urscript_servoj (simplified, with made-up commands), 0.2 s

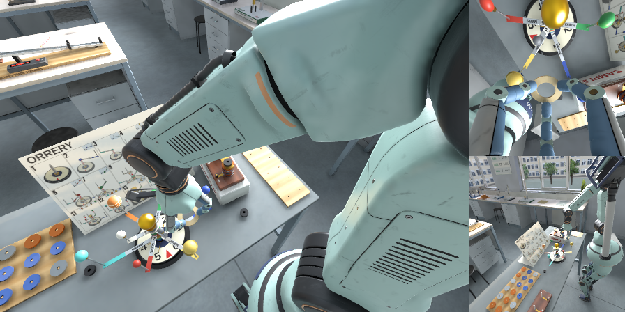R joints -31 -5 131 -5 47 90, 269 155 1060, 1 0 -100, 56 -83 1, 40, tips 0 -27 146, 24 13 146, -25 14 146. Torso joints 294. Base. Camera 35 168 1541, 52 -34 -78, -55 -84 0
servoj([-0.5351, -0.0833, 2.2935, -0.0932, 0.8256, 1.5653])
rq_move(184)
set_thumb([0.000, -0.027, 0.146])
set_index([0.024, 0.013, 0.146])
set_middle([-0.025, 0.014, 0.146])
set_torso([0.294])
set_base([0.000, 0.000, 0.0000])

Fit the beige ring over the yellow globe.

servoj([-0.6837, -0.1443, 2.3467, -0.1019, 0.8486, 1.7182])
rq_move(210)
set_thumb([0.000, -0.023, 0.144])
set_index([0.016, 0.009, 0.143])
set_middle([-0.018, 0.010, 0.143])
